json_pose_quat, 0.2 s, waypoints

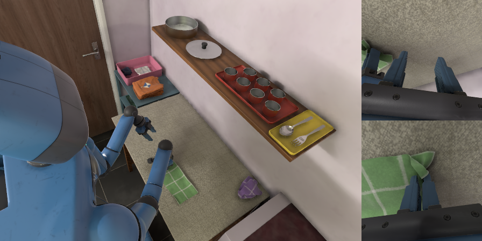R 443 158 20, 0 0 -100, -1 100 0, 10. L 452 341 129, 41 -23 -88, 73 67 16, 50. Base. Camera 122 -367 1147, 40 53 -75, 84 -54 7
{"right": {"position": [0.443, 0.158, 0.020], "rotation": [0.001, -0.005, 1.000, -0.002], "gripper": 0.010}, "left": {"position": [0.452, 0.341, 0.129], "rotation": [0.240, 0.407, 0.881, -0.022], "gripper": 0.050}, "base": [0.000, 0.000, 0.000]}

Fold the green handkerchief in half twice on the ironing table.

{"right": {"position": [0.443, 0.161, 0.020], "gripper": 0.025}, "left": {"position": [0.452, 0.340, 0.129]}}
